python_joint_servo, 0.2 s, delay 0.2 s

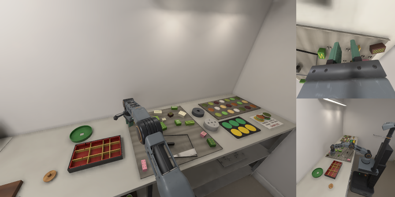R joints -6 60 47 2 71 75, 682 73 78, 2 4 -100, 94 35 4, 28. Torso joints 490. Base. Head -18 31. Camera 26 138 691, 81 -27 -51, -31 -95 0
arm.servo_j([-0.105, 1.046, 0.821, 0.041, 1.246, 1.306])
arm.gripper.move(0.028)
torso.move(0.490)
base.move(0.000, 0.000, 0.000)
head.move(-0.318, 0.540)

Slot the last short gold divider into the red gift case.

arm.servo_j([0.015, 1.187, 0.566, 0.006, 1.200, 1.535])
arm.gripper.move(0.032)
